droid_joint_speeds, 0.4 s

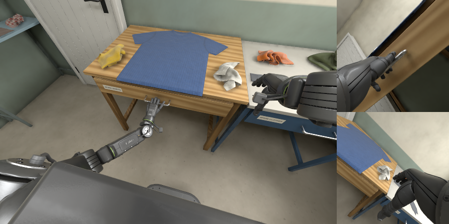R joints 143 54 -131 144 -122 67 -84, 437 -171 351, 23 0 -97, 97 -1 23, 81, tips 13 -10 103, 18 89 104, 3 90 105, -11 90 102, -24 88 86. L joints 12 25 -41 72 -99 -38 134, 587 204 10, 83 0 -56, -56 -1 -83, 0, tips 54 -80 67, 19 -64 87, 4 -71 93, -11 -61 88, -21 -32 75. Torso joints 661. Base. Head 14 54. Camera 121 18 640, 56 14 -81, 25 -97 0

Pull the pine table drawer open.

[0.00, 0.01, 0.00, 0.01, 0.00, 0.00, 0.00, 0.00, 0.000, 0.000, 0.000, 0.000, 0.000, 0.000, 0.000, 0.000, 0.000, 0.000, 0.000, 0.000, 0.000, 0.000, 0.000, 0.00, 0.00, 0.00, 0.01, 0.00, 0.00, -0.01, 1.00, 0.000, 0.000, 0.000, 0.000, 0.000, 0.000, 0.000, 0.000, 0.000, 0.000, 0.000, 0.000, 0.003, 0.007, -0.002, 0.000, 0.001, 0.000, -0.002, 0.00, 0.00]
